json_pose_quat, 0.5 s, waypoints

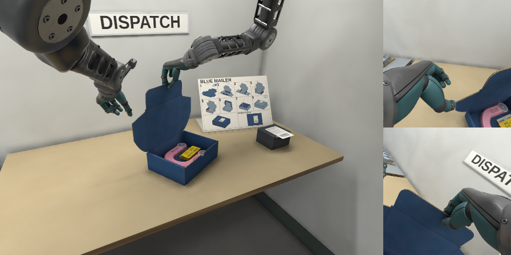R 363 -45 327, 33 -1 -94, 94 0 33, 0, tips 15 41 124, 23 54 125, 6 53 126, -10 42 57. L 379 178 284, -4 -49 -87, -100 -1 5, 40, tips 15 -19 124, 24 -74 125, 6 -75 125, -10 -40 67. Base. Camera -234 652 577, 51 -74 -43, -82 -57 0
{"right": {"position": [0.363, -0.045, 0.327], "rotation": [0.120, 0.696, 0.698, 0.114], "gripper": 0.000, "thumb": [0.015, 0.041, 0.124], "index": [0.023, 0.054, 0.125], "middle": [0.006, 0.053, 0.126], "ring": [-0.010, 0.042, 0.057]}, "left": {"position": [0.379, 0.178, 0.284], "rotation": [0.194, 0.690, -0.678, 0.162], "gripper": 0.040, "thumb": [0.015, -0.019, 0.124], "index": [0.024, -0.074, 0.125], "middle": [0.006, -0.075, 0.125], "ring": [-0.010, -0.040, 0.067]}, "base": [0.000, 0.000, 0.000]}

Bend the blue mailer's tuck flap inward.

{"right": {"position": [0.333, -0.046, 0.321], "rotation": [0.231, 0.668, 0.670, 0.225], "thumb": [0.019, 0.071, 0.109], "index": [0.020, 0.040, 0.119], "middle": [0.004, 0.035, 0.116], "ring": [-0.010, 0.043, 0.056]}, "left": {"position": [0.380, 0.178, 0.284], "ring": [-0.010, -0.040, 0.066]}}
